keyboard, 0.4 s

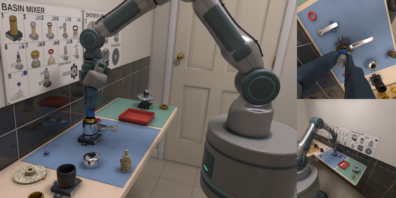R -200 317 891, -2 100 -2, 52 0 -86, 22. Base. Camera 472, 2 30 95, 100 -7 0

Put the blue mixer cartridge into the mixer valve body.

> d1 f5 w1 q3 x6
